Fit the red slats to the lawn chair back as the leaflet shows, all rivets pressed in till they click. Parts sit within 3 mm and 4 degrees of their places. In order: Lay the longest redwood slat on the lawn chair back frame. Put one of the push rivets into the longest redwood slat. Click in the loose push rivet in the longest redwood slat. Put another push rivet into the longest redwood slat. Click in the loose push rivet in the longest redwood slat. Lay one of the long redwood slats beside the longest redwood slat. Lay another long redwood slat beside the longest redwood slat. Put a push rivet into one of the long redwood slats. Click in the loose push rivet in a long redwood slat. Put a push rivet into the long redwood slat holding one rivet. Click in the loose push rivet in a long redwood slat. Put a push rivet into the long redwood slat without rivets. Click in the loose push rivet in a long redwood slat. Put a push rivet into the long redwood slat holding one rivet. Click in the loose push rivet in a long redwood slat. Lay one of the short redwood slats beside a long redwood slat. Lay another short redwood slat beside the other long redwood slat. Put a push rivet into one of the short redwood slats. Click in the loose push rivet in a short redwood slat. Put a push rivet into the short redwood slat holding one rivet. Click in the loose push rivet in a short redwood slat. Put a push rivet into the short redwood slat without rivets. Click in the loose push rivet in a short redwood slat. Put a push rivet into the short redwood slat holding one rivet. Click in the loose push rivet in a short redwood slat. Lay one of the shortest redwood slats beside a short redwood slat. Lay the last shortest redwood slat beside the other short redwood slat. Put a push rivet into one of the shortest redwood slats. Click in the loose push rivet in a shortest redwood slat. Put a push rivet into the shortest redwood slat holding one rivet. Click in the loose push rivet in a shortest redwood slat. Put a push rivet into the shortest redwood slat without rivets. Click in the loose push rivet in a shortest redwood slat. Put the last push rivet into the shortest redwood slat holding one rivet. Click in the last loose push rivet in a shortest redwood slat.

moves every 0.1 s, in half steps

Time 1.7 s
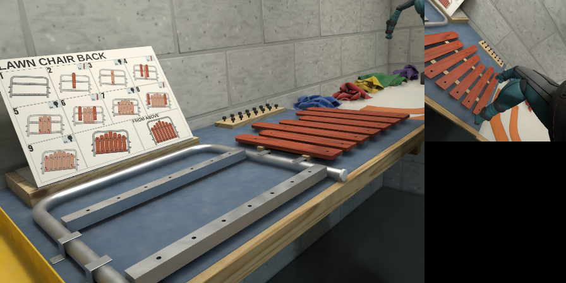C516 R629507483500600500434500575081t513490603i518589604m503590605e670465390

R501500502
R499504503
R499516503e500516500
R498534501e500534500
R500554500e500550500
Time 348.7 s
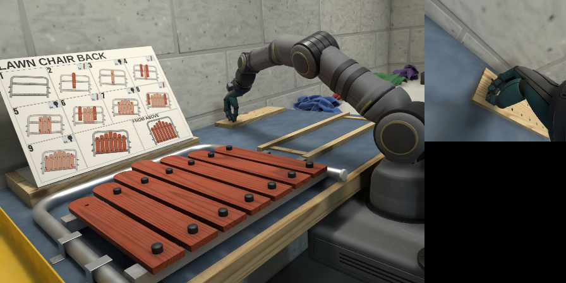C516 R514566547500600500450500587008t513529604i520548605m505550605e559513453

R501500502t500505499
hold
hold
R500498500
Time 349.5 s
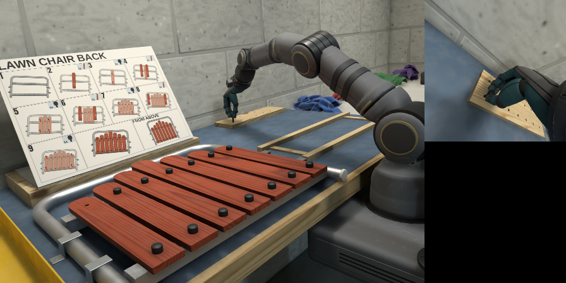C516 R513562547500600500450500587009t513528604i520549605m505550605e560513453

R503456501
hold
R500490500
hold
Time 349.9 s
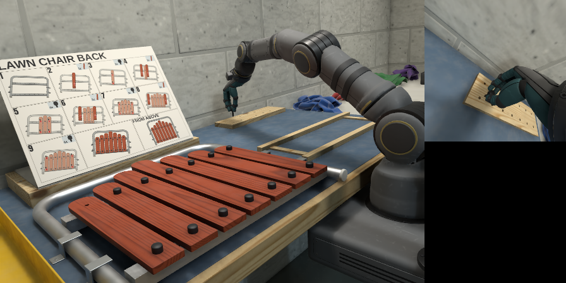C516 R514557547500600500450500587009t513528604i520549605m505550605e560513453

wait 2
R500490496
R497476488498498501500
R490460465500490500500
R481452438500482500500
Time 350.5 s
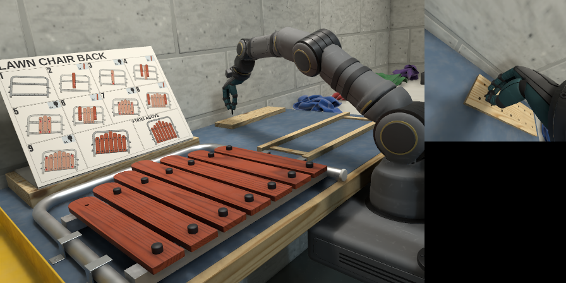C516 R513555545500600500449500586009t513528604i520549605m505550605e560512452

R470456406500474500500
R461468381500470500500
R456482366498466501500
R452492359497466499500t500507498i500497499
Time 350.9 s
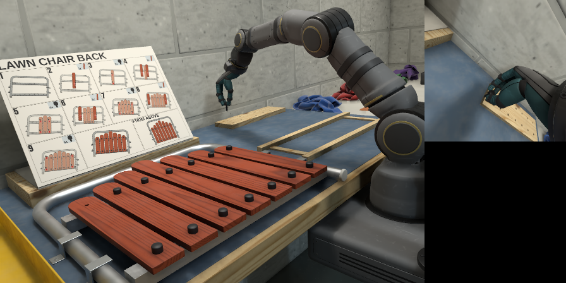C516 R507549528500600500436499577009t513528604i520549605m505550605e563500441

R452498359497466499500t500508497i500496499
R450500360499468498500t500509497m500496499
R449500361500468500500
R447498361500470500500i499495498m500495498
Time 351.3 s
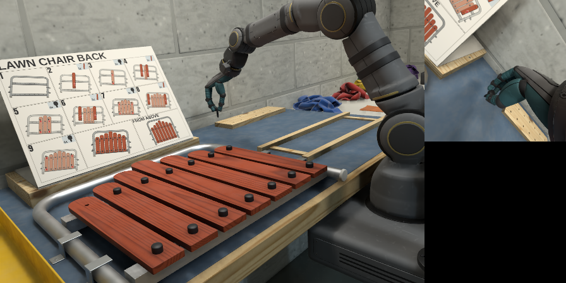C516 R499549505500600500423500564008t513529604i520548605m505551605e569493429

R445498362498470501500m500494498
R445498362497472499500
R443500363497474499500
R441500364499476498500i499496499m499495498
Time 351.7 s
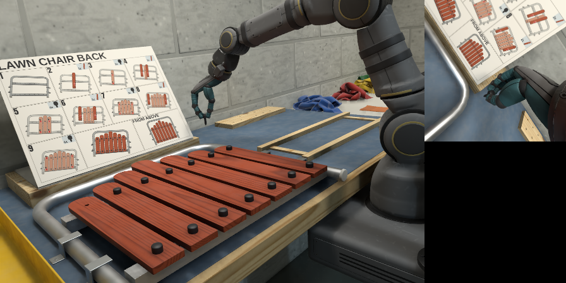C516 R490548483500600500414500551008t513529604i520548605m506550605e573489422

R440498365500478500500t501509497
R438498366500478500500
R438498366498478501500i499495498
R436500367498480501500
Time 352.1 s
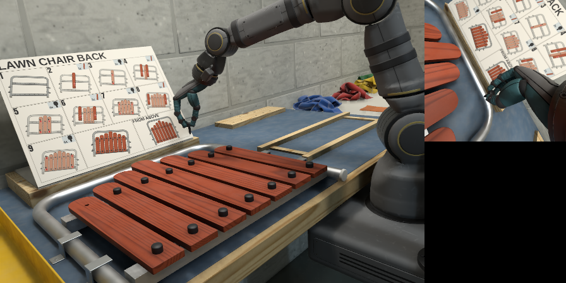C516 R481548463500600500409500541007t513529604i520548605m505550605e574489417

R434500367498482501500
R434500367500484500500t501507498i499496499
R432500368500486500500t501506498i499497499m500496498e462512472
R431498369500486500500t501507498m500495498
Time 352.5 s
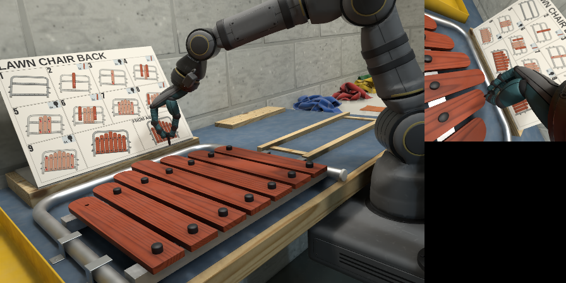C516 R469548439500600500405500531007t513529604i521548605m505550605e570490414

R429498370498488501500t500506498m500496498
R429498370498488501500
R428500373498490501500
R428500373500490500500t500508498
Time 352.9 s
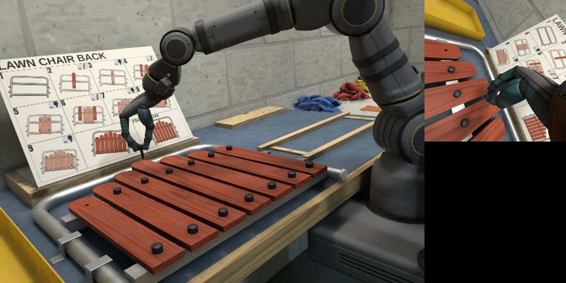C516 R458548417501600500403501524008t513528604i520548605m505550605e561493409

R424500374t500507498
R424504374499494503500
R429512385499496503500t500508498
R439520401t501509497i499496498m500495498
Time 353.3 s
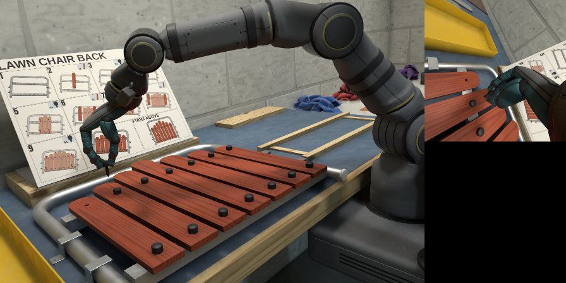C516 R445549397501600500402501521008t513529604i520548605m505550605e549502402

R457524430t501510497
R472524456
R488518479
Rt500506499i499497500m500496499
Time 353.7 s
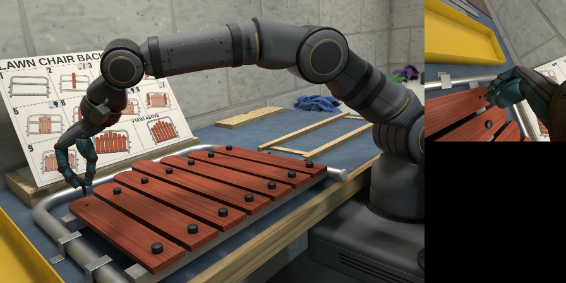C516 R439553387500600500402500521007t513529604i520548604m505550605e543510398

hold
hold
Rt500506498
R501498502t500504499i499498499m500497499
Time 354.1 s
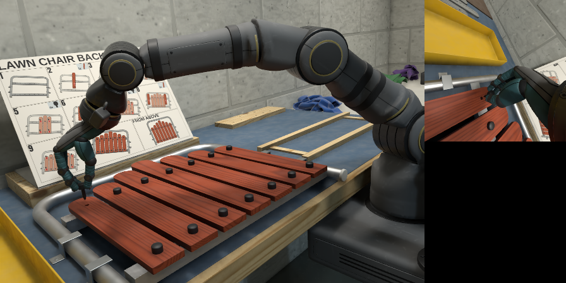C516 R439553387500600500402500521008t513528604i520548605m505550606e543510398

Rt500503499m500498499
Ri499499499
Rt500503499
Rt500504499
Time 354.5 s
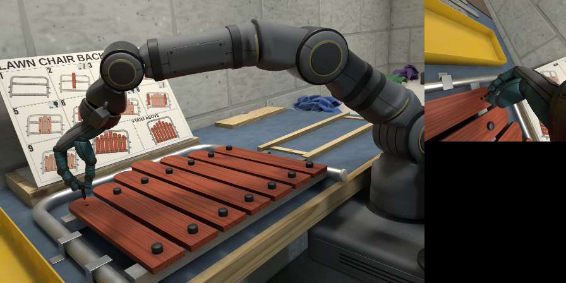C516 R439553387500600500402500521009t513528604i520548605m505550605e543510398

Rt500506498i500497499
Rt500507498m500497499
Rm500496498
hold
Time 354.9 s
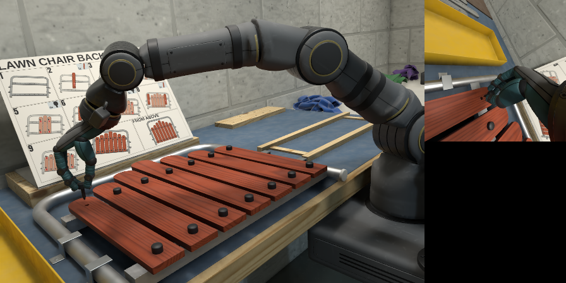C516 R439553387500600500402500521008t513528604i520548605m505550605e543510398

R500498504
hold
hold
hold
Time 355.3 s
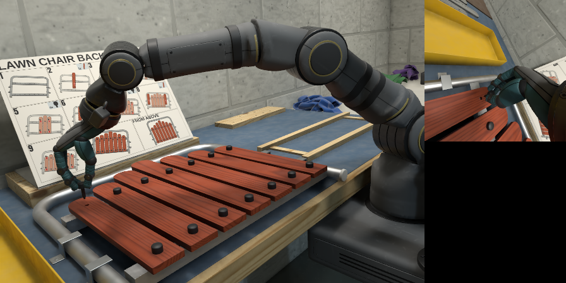C516 R439553387500600500402500521008t513528604i520548605m505550605e543510398

hold
R501502502500498500500
R504506503
R504510503
R504512503
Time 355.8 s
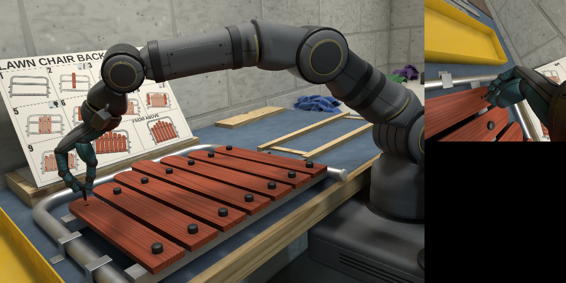C516 R439555387500600500402500520008t513528604i520548605m505550605e543510398

R503512501
R503512501
R503514501
R501514502
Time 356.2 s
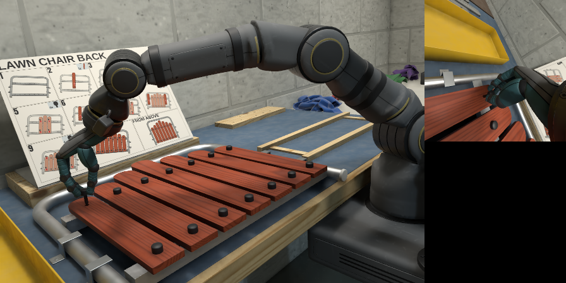C516 R439557387500600500402500520008t513528604i520548605m505550605e543509398

R501514502
R501514502
R501514502
R501512502
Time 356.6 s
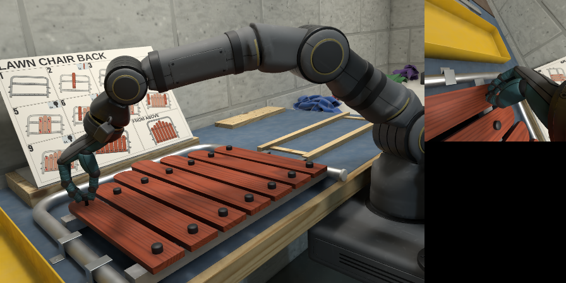C516 R439559387500600500402500520008t513528604i520548605m505550605e543510398

R501510502
R501506502
Rt501507498
hold
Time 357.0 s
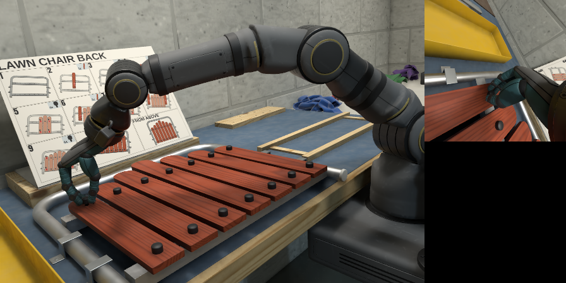C516 R439561387500600500402500520008t513528604i520548605m505550605e543510398

hold
Rt501506499m500497499
R501496502503500501500t500502500i500499500m500499500
Rt500499500i500501500m500501500
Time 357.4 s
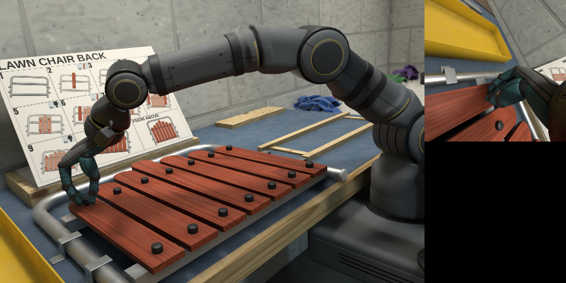C516 R439560387500600500402500520009t513528605i520548605m505550606e543510398

R501492502t500499500i500501500m500501500
R500486500500500500500t500498500i500502500m500502500
R500478500t500498500i500503500m500503500
R500480500t500497500i500503500m500503500
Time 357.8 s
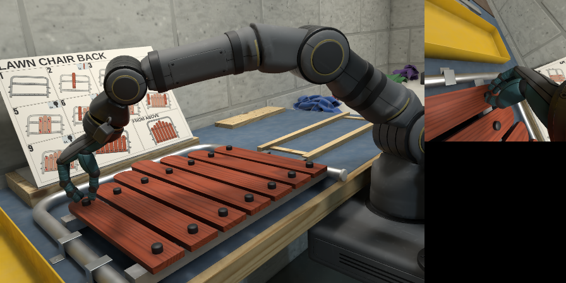C516 R439559387500600501402500520013t513526605i520550605m505552606e543510398

Rt500498500i500504500m500503500
hold
Ri500503500
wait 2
Rt500506500i500496500m500494500
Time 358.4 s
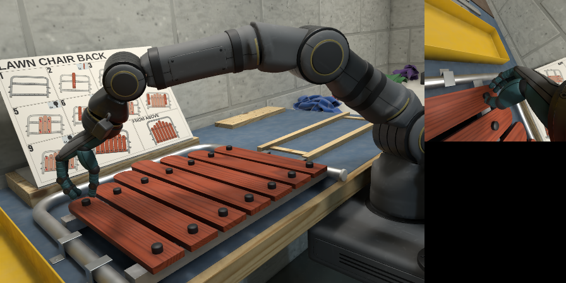C516 R439557387500600501402500520018t513524605i520555605m505555606e543510398

R501500502498500501500
R499502503i500495500m500494500
R499504503t500505500i499495500m500494500
R502506504t500505500i500495500m500494500
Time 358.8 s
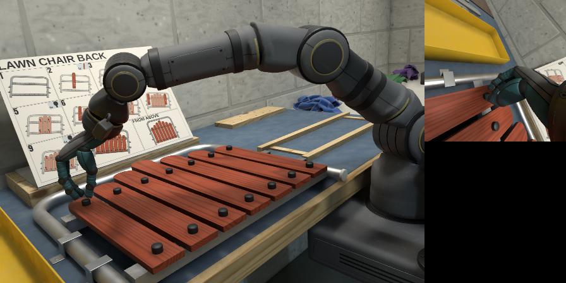C516 R439558387500600500402500520006t513530605i520550605m505548606e543510398

R502508504t500505500i500495500m500494500
R502508504t500505500i500495500m500495499
R501510502i500495500
R501514502t500505498i499498499m500496498
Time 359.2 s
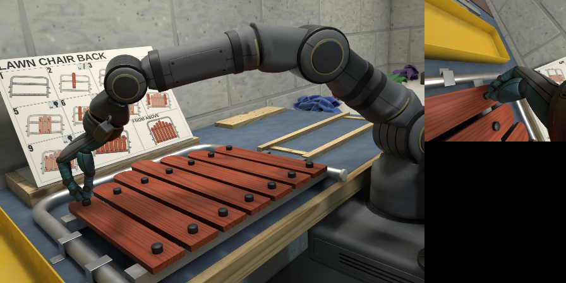C516 R439558387499600500402499520000t513534605i520545606m506544606e543510398

R502518499499500498500t500510496i499496498m499494497
R500522500t501512496i498496498m499493497
R500524500t501513495i499496498
R501528502
